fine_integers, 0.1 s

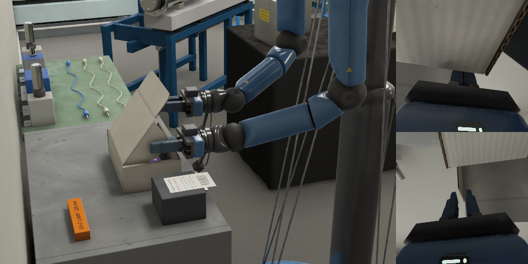R 501 -43 1044, 100 6 4, -6 100 -6, 22. L 538 190 1022, 98 17 5, -17 98 -3, 6. Base. Camera 639 1624 1701, -14 -90 -41, -99 16 -2
50121,-4341,104368,-920,15279,30,2190,53845,18999,102218,-1578,15098,1111,646,0,0,0

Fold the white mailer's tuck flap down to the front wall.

48979,-3971,107729,-1690,15496,-1171,2190,53896,19007,102173,-1598,15069,1108,400,-5,1,1
